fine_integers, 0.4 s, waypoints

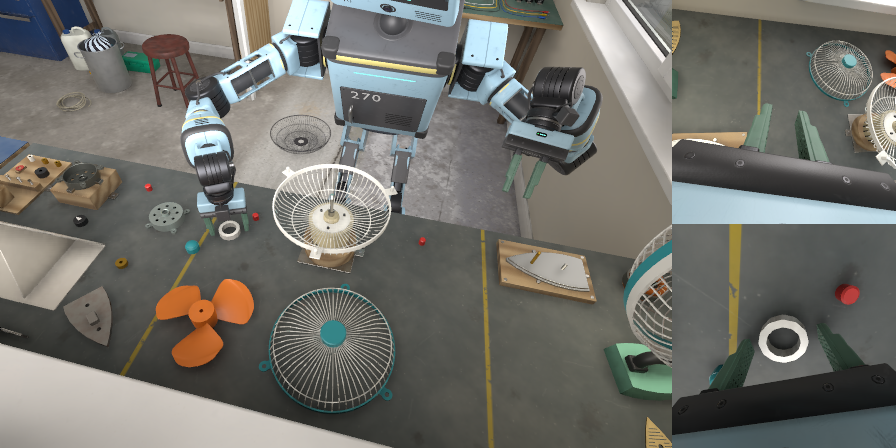R 592 -327 18, 1 0 -100, -41 91 0, 78. L 563 316 296, 69 -15 -71, -21 -98 0, 30. Base. Camera 1164 59 797, -64 -11 -76, -21 98 4
59245,-32737,1785,-6648,30628,-5,7800,56344,31597,29578,28110,-3017,11679,2972,0,0,0

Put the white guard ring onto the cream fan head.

59255,-32730,1798,-6646,30613,-9,4522,56345,31595,29573,28105,-3198,11659,2972,50,-10,1
